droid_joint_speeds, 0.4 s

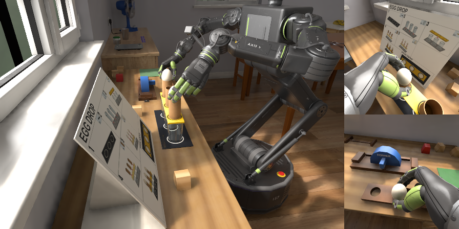R joints 22 79 -48 123 29 -38 100, 443 -285 37, 21 49 -85, 92 -40 0, 39, tips 15 18 125, 24 72 126, 6 73 126, -10 40 66, -21 39 59. L joints 74 51 -70 100 39 -76 111, 620 266 180, 43 -34 -84, -62 -79 0, 52, tips 15 -13 125, 24 -80 126, 6 -81 126, -10 -41 60, -22 -41 54. Torso joints 305. Base. Camera 898 934 482, -32 -82 -46, -93 37 -1

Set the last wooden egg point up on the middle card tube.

[0.08, 0.02, 0.03, 0.07, 0.12, -0.10, -0.05, 0.76, 0.000, 0.011, -0.001, 0.000, -0.006, -0.002, 0.000, -0.009, -0.002, 0.000, 0.000, -0.008, 0.001, 0.001, -0.008, 0.06, 0.18, 0.11, 0.10, 0.16, -0.04, -0.14, 0.37, 0.000, 0.000, 0.000, 0.000, 0.000, 0.000, 0.000, 0.000, 0.000, 0.000, 0.002, 0.008, 0.002, 0.002, 0.007, 0.000, 0.000, 0.000, 0.000]
